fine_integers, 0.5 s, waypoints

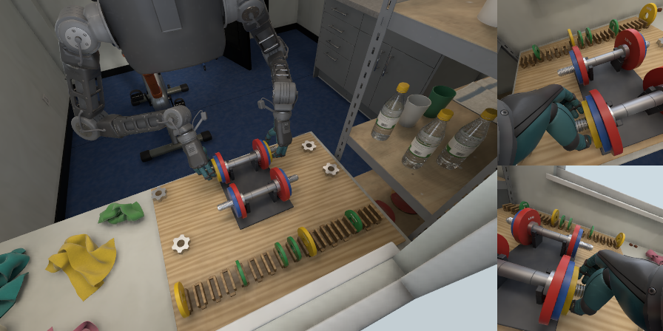R 300 -11 99, -2 25 -97, 100 -8 -4, 42, tips 15 18 125, 24 76 126, 6 75 126, -10 40 66. L 285 237 100, -31 -33 -89, -92 -14 37, 43, tips 15 -18 124, 23 -77 125, 6 -75 125, -10 -41 66. Base. Camera 888 -11 788, -62 16 -77, 32 94 -7
29965,-1122,9862,-21666,-19808,-2313,4214,1496,1843,12475,2414,7613,12577,601,7501,12562,-1006,4045,6590,28526,23665,10050,20762,-16845,-512,4285,1481,-1811,12414,2347,-7679,12498,623,-7513,12507,-996,-4058,6576,0,0,0

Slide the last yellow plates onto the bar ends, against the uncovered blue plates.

39052,-6651,12830,-17458,-26145,-2000,2822,1503,2485,12458,2385,6655,12586,600,6706,12565,-1009,4065,6578,38491,26303,14722,16835,-23809,-413,2966,1484,-2310,12414,2381,-6656,12515,622,-6768,12509,-994,-4044,6535,5,1,0
